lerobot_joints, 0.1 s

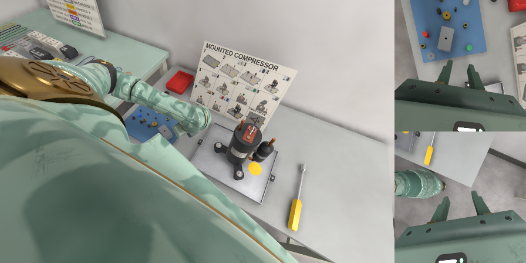R joints 45 106 -54 108 134 -74 150, 340 -499 314, 20 26 -95, 77 -64 -1, 52. L joints 39 57 -77 123 77 -127 15, 300 336 103, 7 46 -88, 99 -14 1, 36. Torso joints 404. Base. Head 44 59. Camera 93 47 665, 37 36 -86, 69 -72 0
{"right_j1.pos": 45.3, "right_j2.pos": 105.9, "right_j3.pos": -54.3, "right_j4.pos": 108.1, "right_j5.pos": 133.9, "right_j6.pos": -74.0, "right_j7.pos": 150.3, "right_grip.pos": 47, "left_j1.pos": 38.7, "left_j2.pos": 57.1, "left_j3.pos": -77.3, "left_j4.pos": 123.3, "left_j5.pos": 77.1, "left_j6.pos": -127.1, "left_j7.pos": 15.1, "left_grip.pos": 33, "t1.pos": 403.8, "forward.pos": 0.0, "left.pos": 0.0, "turn_left.pos": 0.0, "pan.pos": 44.0, "tilt.pos": 59.0}

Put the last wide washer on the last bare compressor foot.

{"right_j1.pos": 45.3, "right_j2.pos": 105.9, "right_j3.pos": -54.3, "right_j4.pos": 108.1, "right_j5.pos": 133.9, "right_j6.pos": -74.0, "right_j7.pos": 150.3, "right_grip.pos": 47, "left_j1.pos": 39.2, "left_j2.pos": 56.7, "left_j3.pos": -76.4, "left_j4.pos": 121.8, "left_j5.pos": 83.6, "left_j6.pos": -129.5, "left_j7.pos": 24.4, "left_grip.pos": 33, "t1.pos": 403.8, "forward.pos": 0.2, "left.pos": 0.0, "turn_left.pos": 0.0, "pan.pos": 43.9, "tilt.pos": 59.0}
